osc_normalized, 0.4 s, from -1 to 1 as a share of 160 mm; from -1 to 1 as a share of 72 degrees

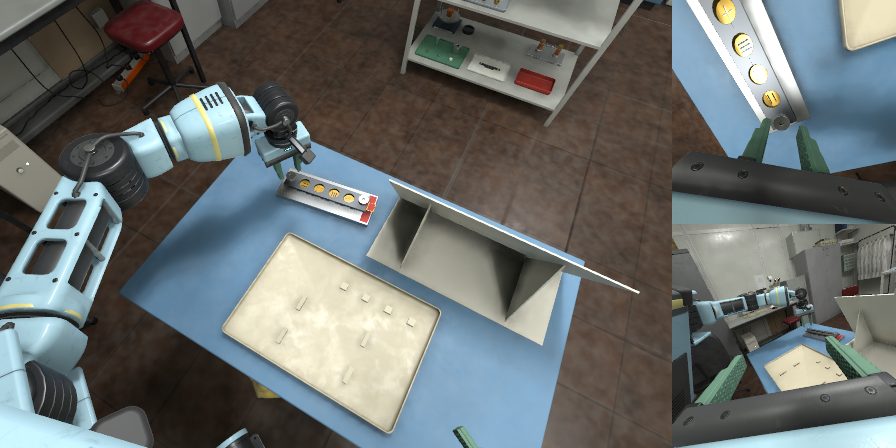R 423 -40 289, 2 100 -7, 100 -2 -4, 110. L 553 566 84, 2 2 -100, -100 4 -2, 37. Base. Camera 364 67 783, 26 39 -88, 84 -54 1

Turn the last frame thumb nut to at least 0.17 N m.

[0.000, 0.000, 0.000, 0.000, 0.000, 0.000, -1.00, -0.241, -0.130, 0.392, 0.085, -0.146, -0.001, 0.33, 0.000, 0.000, 0.000]
